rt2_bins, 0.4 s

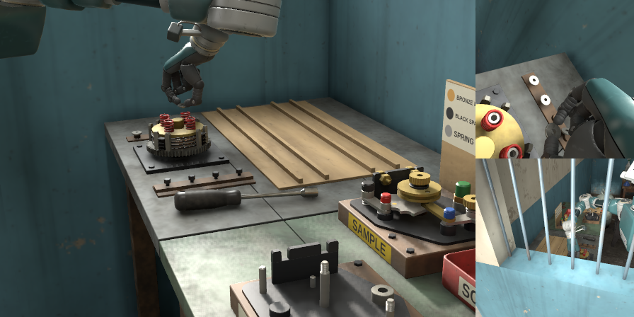R 374 -33 72, 1 0 -100, -27 96 0, 8, tips 18 30 107, 18 61 108, 6 45 63, -10 41 57, -21 40 52. Base. Camera -208 -1208 411, 49 81 -33, 85 -52 -3

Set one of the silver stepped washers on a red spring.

0 116 71 140 128 128 128 255 128 128 128 128 128 128 128 128 128 128 130 127 127 129 128 128 128 128
